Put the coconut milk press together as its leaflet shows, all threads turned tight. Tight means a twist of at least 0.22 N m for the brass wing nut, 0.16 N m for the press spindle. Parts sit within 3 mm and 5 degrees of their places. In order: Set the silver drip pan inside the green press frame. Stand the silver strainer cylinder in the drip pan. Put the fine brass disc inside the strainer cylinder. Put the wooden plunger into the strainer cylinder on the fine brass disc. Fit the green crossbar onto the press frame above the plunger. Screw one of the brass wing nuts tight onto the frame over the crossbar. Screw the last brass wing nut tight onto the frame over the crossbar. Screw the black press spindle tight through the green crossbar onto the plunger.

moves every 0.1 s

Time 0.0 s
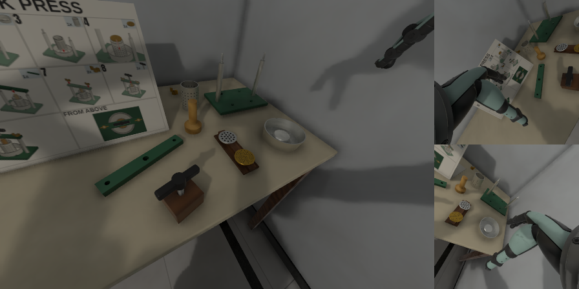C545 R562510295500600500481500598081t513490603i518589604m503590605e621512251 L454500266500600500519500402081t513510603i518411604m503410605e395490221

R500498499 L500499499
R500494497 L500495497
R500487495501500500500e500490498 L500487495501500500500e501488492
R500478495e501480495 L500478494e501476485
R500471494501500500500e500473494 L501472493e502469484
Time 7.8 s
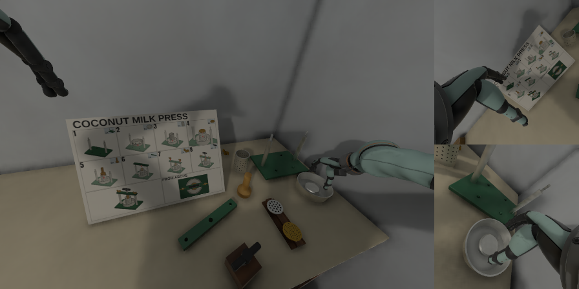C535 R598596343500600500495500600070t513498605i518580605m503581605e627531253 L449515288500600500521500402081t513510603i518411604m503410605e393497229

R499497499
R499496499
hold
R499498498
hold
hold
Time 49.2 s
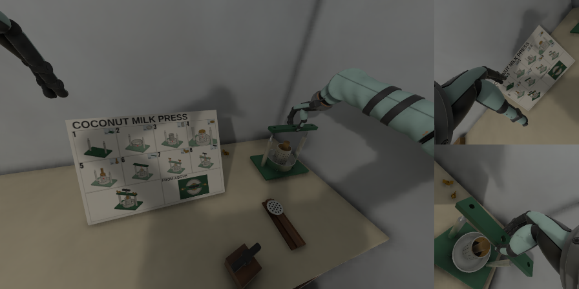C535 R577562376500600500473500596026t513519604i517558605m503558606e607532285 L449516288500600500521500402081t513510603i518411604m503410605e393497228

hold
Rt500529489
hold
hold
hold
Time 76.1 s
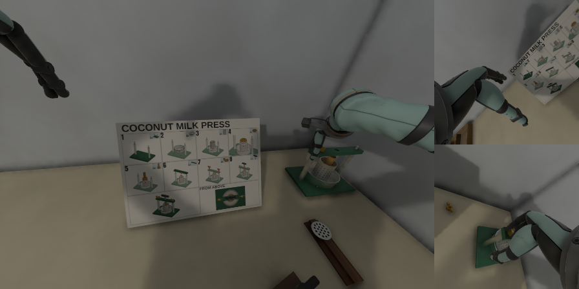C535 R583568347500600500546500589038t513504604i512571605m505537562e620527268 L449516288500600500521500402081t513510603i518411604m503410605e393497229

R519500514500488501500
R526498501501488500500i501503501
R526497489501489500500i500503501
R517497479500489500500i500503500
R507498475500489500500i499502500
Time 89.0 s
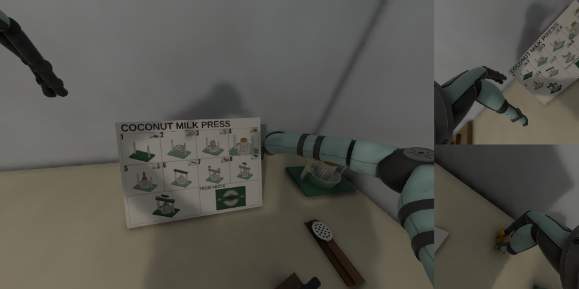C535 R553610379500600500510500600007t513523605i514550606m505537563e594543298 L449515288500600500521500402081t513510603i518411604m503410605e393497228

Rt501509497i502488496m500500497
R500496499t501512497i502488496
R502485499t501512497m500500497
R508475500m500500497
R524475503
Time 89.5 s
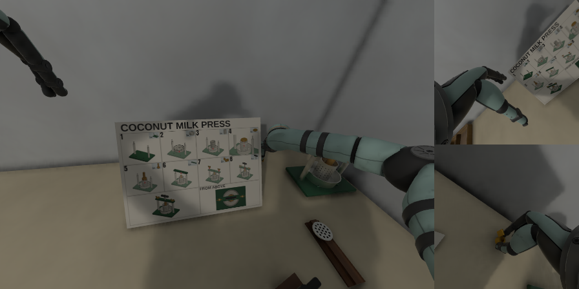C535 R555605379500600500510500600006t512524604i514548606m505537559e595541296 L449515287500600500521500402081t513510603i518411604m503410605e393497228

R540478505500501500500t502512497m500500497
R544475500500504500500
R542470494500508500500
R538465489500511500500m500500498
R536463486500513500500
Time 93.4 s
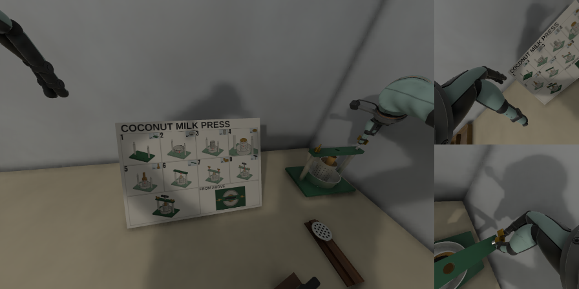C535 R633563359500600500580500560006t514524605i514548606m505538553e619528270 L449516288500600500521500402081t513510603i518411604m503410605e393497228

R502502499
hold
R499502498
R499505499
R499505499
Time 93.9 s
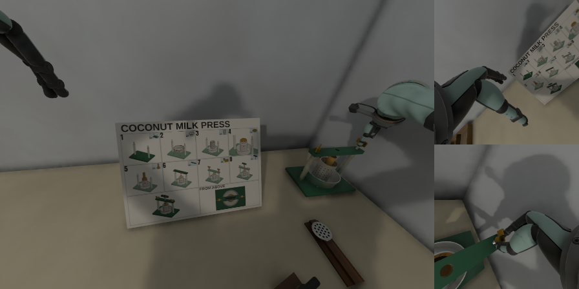C535 R634566360500600500580500560006t514524605i514548606m505538553e619529270 L449516288500600500521500402081t513510603i518411604m503410605e393497228

R499503499
hold
hold
hold
R499501498
R499504498
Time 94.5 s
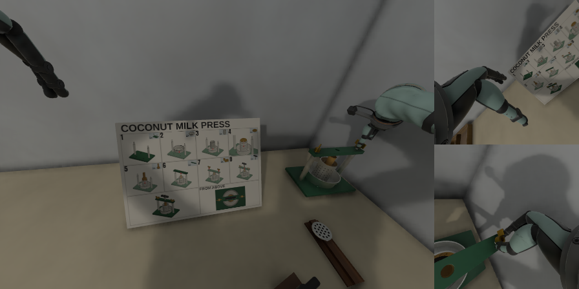C535 R634567360500600500580500560006t514524605i514548606m505538553e619529270 L449516288500600500521500402081t513510603i518411604m503410605e393497228

R499503499
hold
hold
R500498500t500506499i500494498
R501497501t500499500i500499500
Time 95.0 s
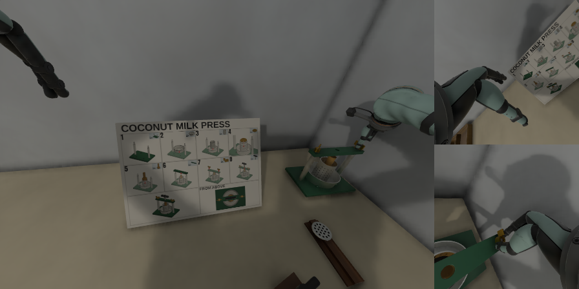C535 R634568360500600500580500560007t514523605i514548606m505538553e619529270 L449516288500600500521500402081t513510603i518411604m503410605e393497229

Ri500501500
Rt501500500i500503500
R500498497t501500500i500503500
R499497494t501499499i500504500
R498497490t500493499i500511500m500499503
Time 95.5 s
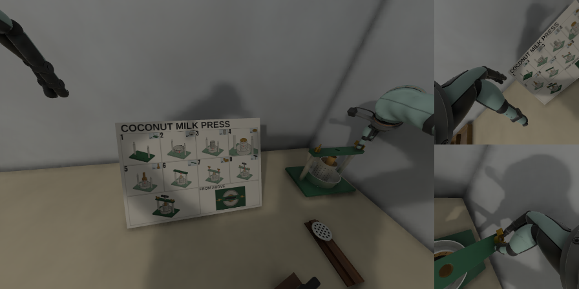C535 R634568359500600500580500560012t514520605i514551606m505538553e619529269 L449516288500600500521500402081t513510603i518411604m503410605e393497228

R497498486t499488500i499516500
R493498482t499484500i499518499m500498506
R486498480500499500500t499486500i499516499m500499506
R478498482499497500500t499492500m500500505
R472498489499496501500t500498500m500501503
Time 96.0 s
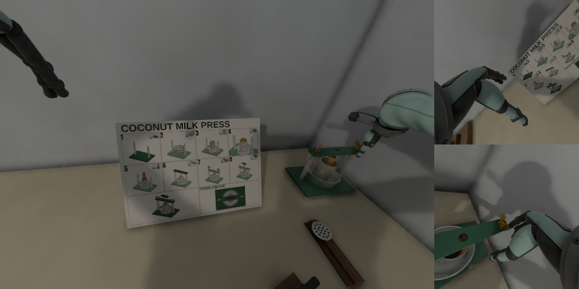C535 R627568350501600500578499563041t513503605i513575605m505536561e623529261 L449515288500600500521500402081t513510603i518411604m503410605e393497229

R476498503500495501500t500501500
R483498515500494501500m500500501
R496498520500494500500i503498501
R509499519500494500500
R520499509500494500500
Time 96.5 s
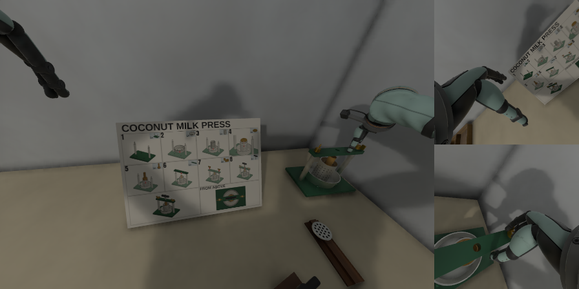C535 R625568358500600500571500570038t513504605i513572606m505537562e621529266 L449516288500600500521500402081t513510603i518411604m503410605e393497229

R525498497500494500500i501503500
R520497483500494500500i500504500
R510497475501494500500
R496498475501495500500i499503500
R485498480500495500500i498500500
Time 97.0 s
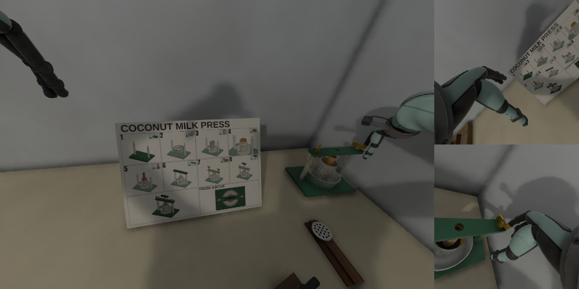C535 R630568349500600501563499577041t513504605i514580605m505537562e625530257 L449515288500600500521500402081t513510603i518411604m503410605e393497228

R479498493499495500500i498497500
R478498505499495500500i499494500
R485498515500494500500
R495498522500494501500i502495501
R509499519500494500500i503498501
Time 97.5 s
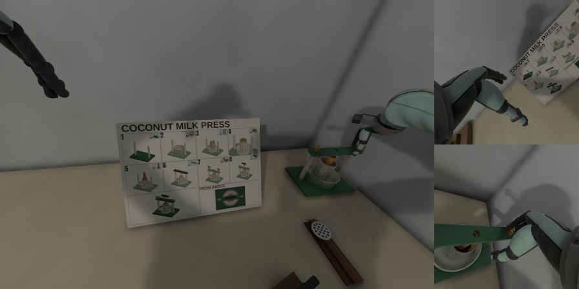C535 R624568355500600500555500583037t513504605i512571606m505537562e624530261 L449516288500600500521500402081t513510603i518411604m503410605e393497229

R520500512500494500500i502501500
R523500498500494500500i501503500
R521499485500494500500i500505500
R512498477500495500500i499505500
R500497474501495500500i499503499
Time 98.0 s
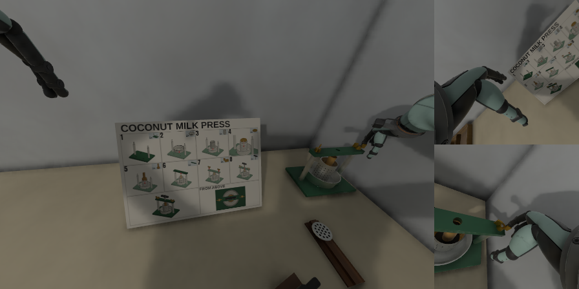C535 R633568352500600500547500589040t513504605i514577606m505537562e626530256 L449515288500600500521500402081t513510603i518411604m503410605e393497228

R487497480500495500500
R479498490500495500500i499496500
R478498504500494500500
R483498515500494501500i501494501
R494498521500494501500i502495501
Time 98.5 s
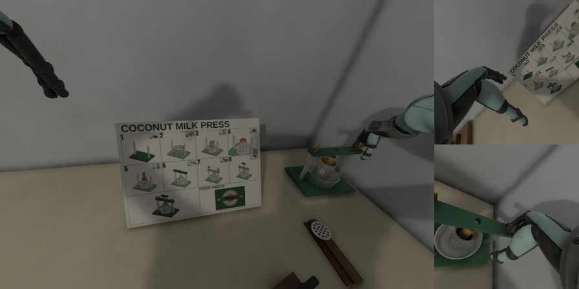C535 R625568351500600500536500593038t513504605i512573605m505537562e626530254 L449516288500600500521500402081t513510603i518411604m503410605e393497229

R507499521500494500500
R519500512500494500500i501501500
R525500500500495500500i501504500
R521499488500495500500
R514498478500495499500i499505499
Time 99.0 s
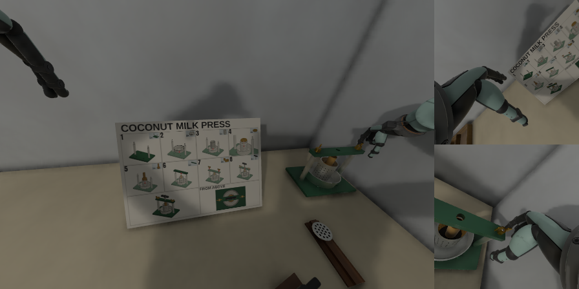C535 R634568354499600500527500596038t513504605i514574606m505537562e626530257 L449516288500600500521500402081t513510603i518411604m503410605e393497228

R501497475500495499500
R490497478500495500500i498499500
R485497488500495500500i499496500
R484497498500495500500i500494501
R488498503i501494501
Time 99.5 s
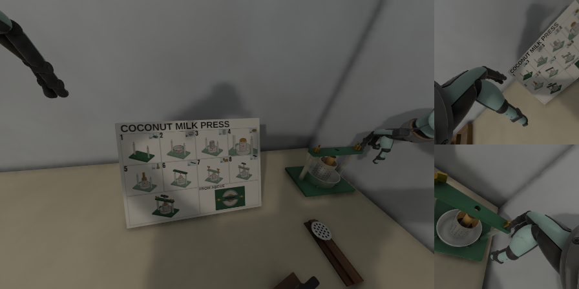C535 R630568347500600500517500598040t513504605i510577605m505537562e627529249 L449515288500600500521500402081t513510603i518411604m503410605e392497229

R492498504i502495501
R494498503i503496501
hold
Ri504498501
hold
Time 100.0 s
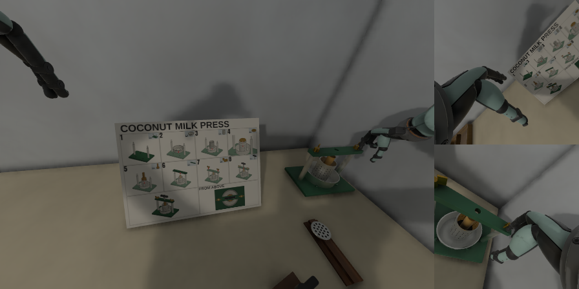C535 R629568348500600500518500598038t513504605i510572605m505537562e627529251 L448516288500600500521500402081t513510603i518411604m503410605e392497229

Ri505500501
Ri505501500
R496497500t500503500i503497500
R497492499t500509500i502492500
R499487501500497500500t500511500i501488500
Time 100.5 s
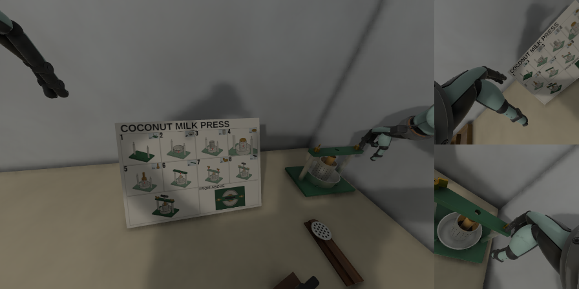C535 R629566348500600500517500599030t513509605i513566606m505537562e627529251 L448516288500600500521500402081t513510603i518411604m503410605e392497229

R502485506500494500500t500511500i501489500
R504487512500492500500t500510500i500494500
R506493518500490500500t500500499i500497500
R506499520500489500500t501512497i502485496m500500499
R505504518500490500500t500502500i500498500m500500501
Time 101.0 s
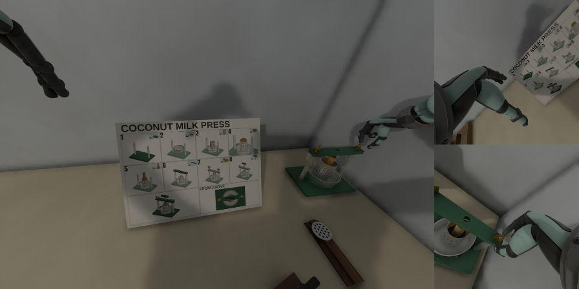C535 R632563356499600499500501600010t513522603i514551604m505537562e624530260 L449516288500600500521500402081t513510603i518411604m503410605e393497229

R503507513501493499500t500503500m500500501
R501509506501497499500t500504499i500498499m499500500
R500508500t499500500i499503500m499500500
R500504498m500500499
R499500498500506500500m501500500
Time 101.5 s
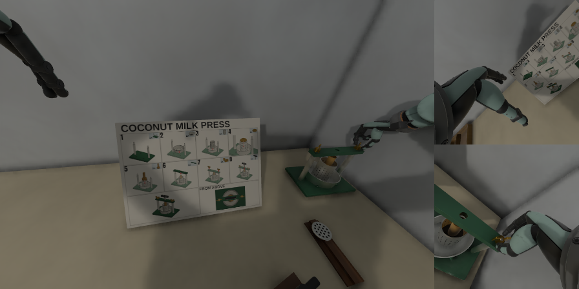C535 R633568359500600500496500600011t513523604i513556605m505537562e623531264 L449515288500600500521500402081t513510603i518411604m503410605e393497228

R499498499500520500500t500499501
R499498499500532500500
R498498499500536500500
R498498499500536499500
R499498499500536499500
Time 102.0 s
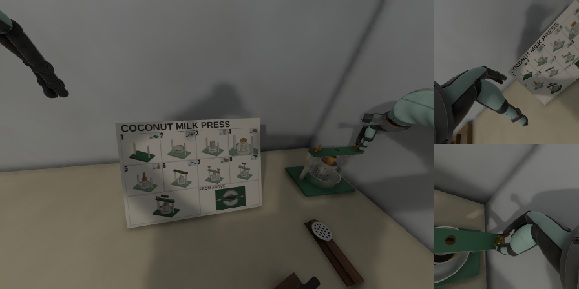C535 R632568359500600499553501585013t511521605i513557605m506537562e623531264 L449516288500600500521500402081t513510603i518411604m503410605e393497229

R500498499500535500500
R500498498500535500500
R500498498500534500500t504501500i499499500e485497523
R500498498500532499500t505501500
R500498497500526499500t507502500
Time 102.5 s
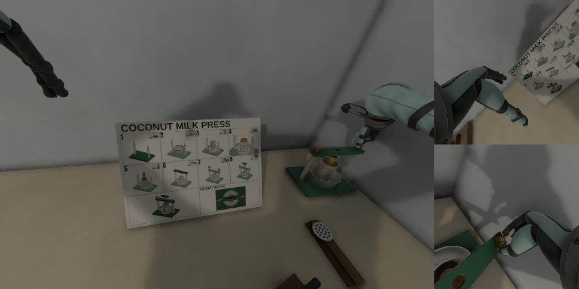C535 R633568359500600500590501543013t508521604i514557605m506537562e617530273 L449515288500600500521500402081t513510603i518411604m503410605e393497228

R500498497500515499500t508502500
Rt509502500i497499500
Rt511503500
Rt512503500
R499497498500500500500t512504500i496499500
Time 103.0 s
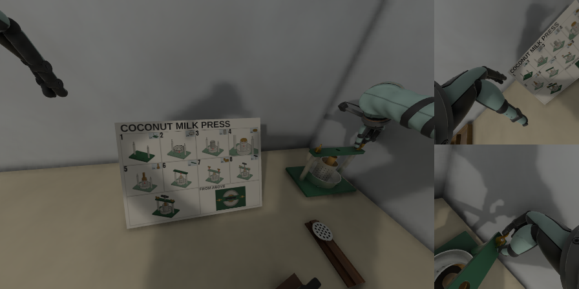C535 R633568359501600500595499531013t508520604i515557606m506537562e615530276 L449515287500600500521500402081t513510603i518411604m503410605e393497228

Rt513504499i496499499
Rt514504499
Rt514505499i496499499
R499497498500500500500t515505499
Rt516506499
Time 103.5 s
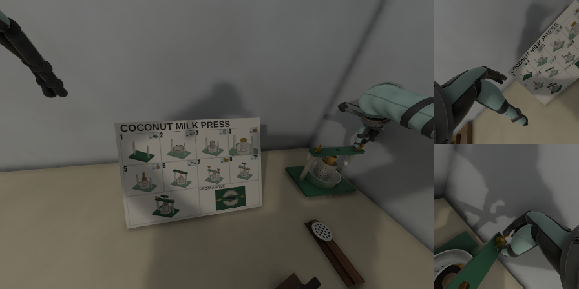C535 R632568360501600500594499533014t508520604i513557606m506537562e615530275 L449515288500600500521500402081t513510603i518411604m503410605e393497228

Rt517506499
R499497498t518507499
R499497498500500500500t518505499i497501499
R499497497500488500500
R500497497500473500500t518504499i496502499
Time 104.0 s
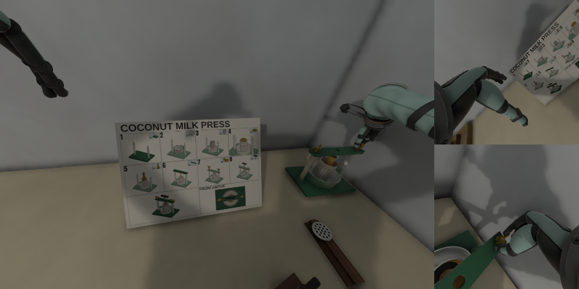C535 R632568359500600500591500542014t512521605i512557605m506537562e617530273 L449515288500600500521500402081t513510603i518411604m503410605e393497228

R501496497500471500500
R499494499500478500500t512504498
R496484500500489500500t508503498
R493473499500496501500t504503499i498500500
R479471495500498501500t501503499i500499500
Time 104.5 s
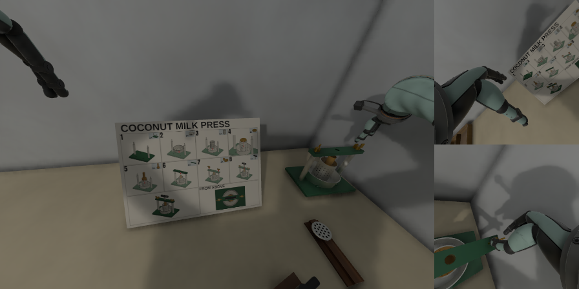C535 R631560359500600500571500570012t526523603i512559605m506537562e620529268 L449516288500600500521500402081t513510603i518411604m503410605e393497228

R463475490500497500500t492498501i501499500
R454480486500496500500t489497501
R451486485500495500500t490497501
R450489486500494500500t493498500
R449489487499495501500
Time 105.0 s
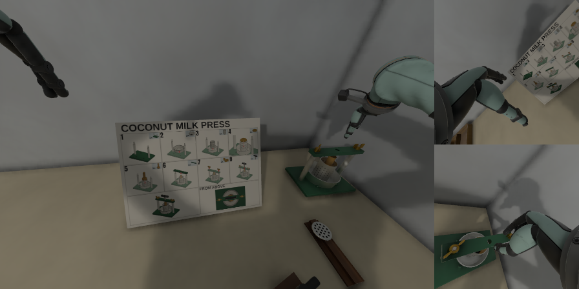C535 R608553353501600501565499576015t514520604i513559605m506537562e620527266 L449515288500600500521500402081t513510603i518411604m503410605e393497229

R448491486499495501500
R448493486499494500500e492492508
R449495485499494500500
R449496486499495501500
R456498488500496501500
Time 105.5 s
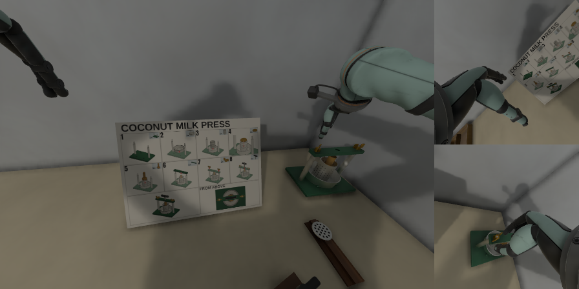C535 R579550345500600500557499582015t513520604i513559605m506537562e616523271 L449515288500600500521500402081t513510603i518411604m503410605e393497229

R465498490500496501500
R480499493
hold
hold
R500498499
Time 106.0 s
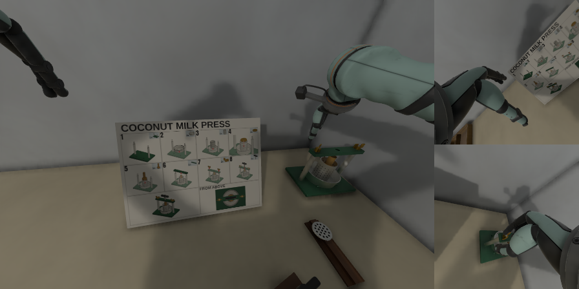C535 R572550343500600500554500584015t513520604i513559605m506537562e614522273 L449515288500600500521500402081t513510603i518411604m503410605e393497228

hold
B495497500
B485490500
R502497496500500500500 B474483499
B464476499
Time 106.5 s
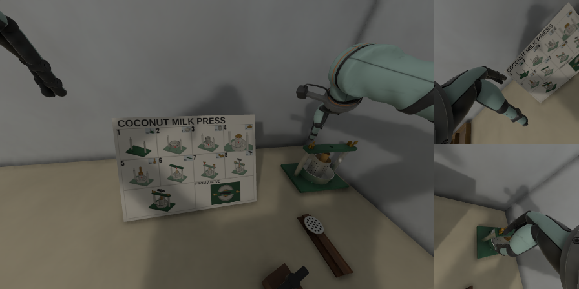C535 R572550342500600499555500584015t513520604i513559605m506537562e616521271 L449516287501600499520499402081t513510603i518411604m503410605e395496226

B456471499
B451468499
B449467498
B450468498
B454470499
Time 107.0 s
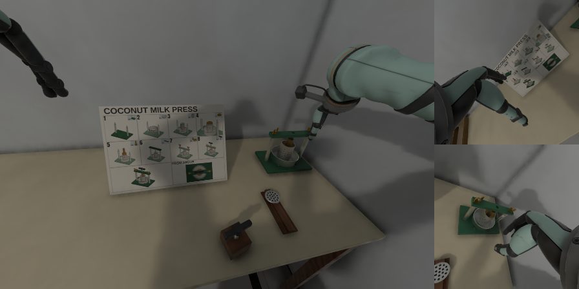C535 R572550343500600500555500584015t513520604i513559605m506537562e613522274 L449515288500600500521500402081t513510603i518411604m503410605e393497229

B460473499
B468479499
B478486499
B490494500
hold
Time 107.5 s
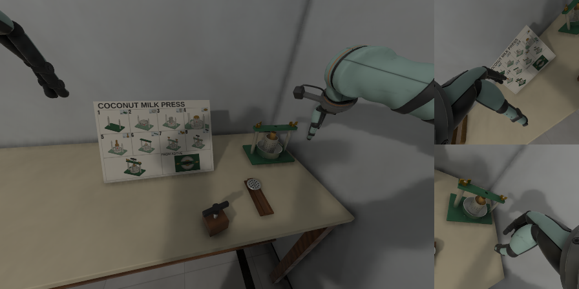C534 R571550344499600500554500584015t513520604i513559605m506537562e611522276 L448515289500600500521500402081t513510603i518411604m503410605e391498230

hold
hold
hold
hold
hold
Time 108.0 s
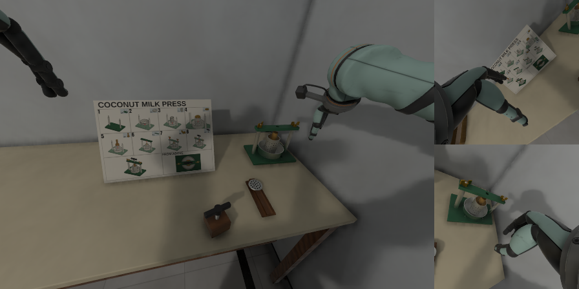C535 R572550343500600500554500584015t513520604i513559605m506537562e613522274 L449515288500600500521500402081t513510603i518411604m503410605e393497229

hold
hold
hold
R488501492500497500500t500498500i500502500
R475504484500494500500t500492500i500508500
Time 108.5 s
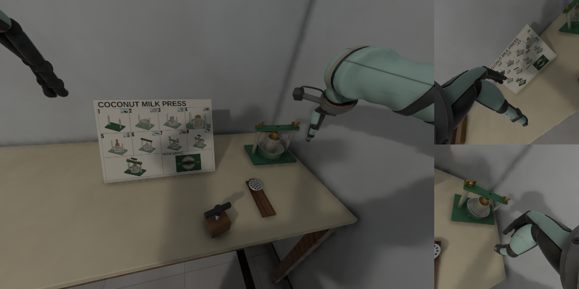C535 R568551341500600500552500586017t512519604i513560605m506537562e613522273 L449515288500600500521500402081t513510603i518411604m503410605e393497228

R464507479500491500500t500487500i500513500
R457509476500489500500t500486500i500514500
R454511474500488500500t500490500i500510500
R454513474500488500500
R454514474500488501500
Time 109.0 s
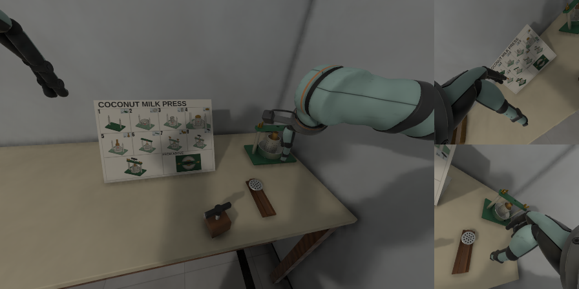C535 R545558328501600501533499594039t512504604i513575605m506537562e609520278 L449515288500600500521500402081t513510603i518411604m503410605e393497228

R454515474499488501500
R455517475499488500500
R456519475500488500500
R456521475500488501500
R456521476500489501500
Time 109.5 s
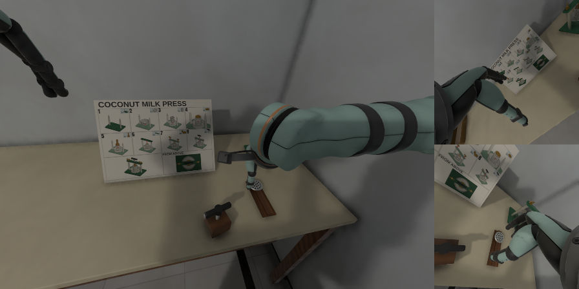C535 R523568316501600501513499599040t512503604i513575605m506537562e595518289 L449515288500600500521500402081t513510603i518411604m503410605e393497228

R457523476499489501500
R460524477499489501500
R471525483500492501500
R484523490500496501500
R493514495500498501500
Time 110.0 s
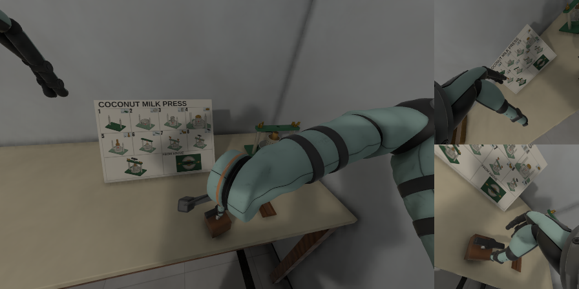C535 R506581306500600500498500600040t512503604i513575605m506537562e578522299 L449515288500600500521500402081t513510603i518411604m503410605e394497228

R498505498
hold
hold
hold
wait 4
R502499499
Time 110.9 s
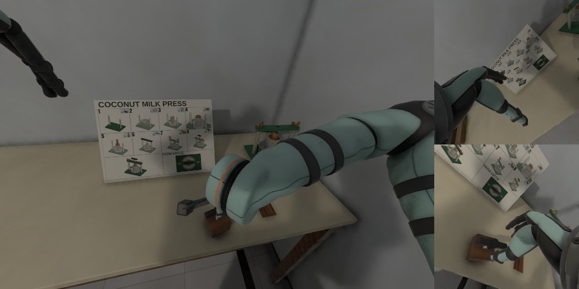C535 R505583306500600500497500600040t512503604i513575605m506537562e577523299 L449515288500600500521500402081t513510603i518411604m503410605e393497228

hold
hold
hold
R501510498500500499500t500507500i500494500
R502521498t500512500i500489500
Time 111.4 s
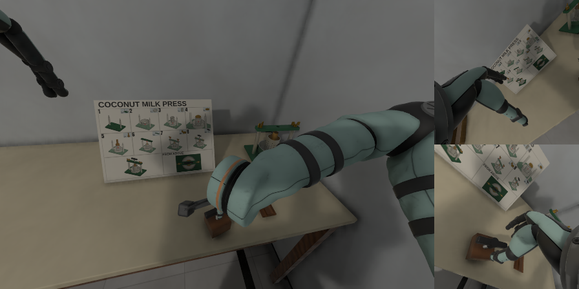C535 R505585306500600500497500600038t512504604i513574605m506537562e577524300 L449515288500600500521500402081t513510603i518411604m503410605e393497228

R502521499t500512500i500488500
R502516499t500510500i500488500
R501509498t500508500i500488500
R500503498t500508500i500488500
R500500499t500509500i500490500
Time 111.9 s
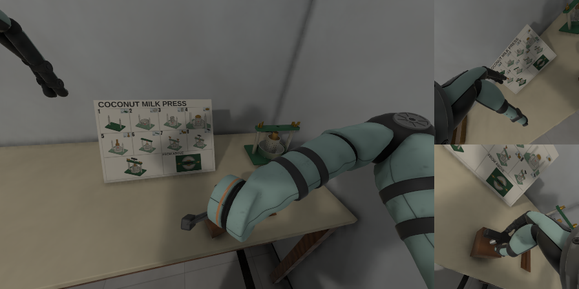C535 R506593306500600500497500600016t512519605i513557606m506537562e576529302 L449515288500600500521500402081t513510603i518411604m503410605e393497228

Rt500510500
Rt501502499i501495498
Rt501510497i502486495m500500498
Rt502518493i504479491m500500497
Rt502523491i504478490
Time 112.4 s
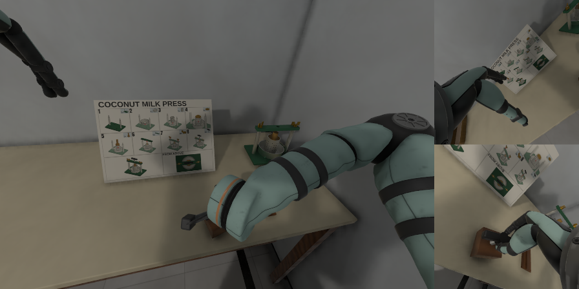C535 R506593306500600500497500600008t513523604i513551605m506537561e576529302 L449515288500600500521500402081t513510603i518411604m503410605e393497228

Rt502525490i504476489m500500497
Rt503524491
R500496499t504524491i503475488m500500497
R500485499
R501472499
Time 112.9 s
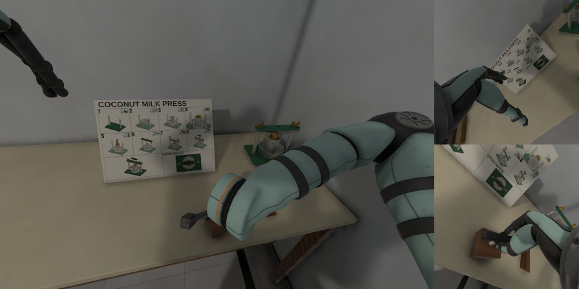C535 R506591306500600500497500600007t512524604i514551605m506537557e576527301 L449515288500600500521500402081t513510603i518411604m503410605e393497228

R501459499m500500497
R502451501t504526490i504475488
R509454510
R517462522m500501498
R523471531t505526490
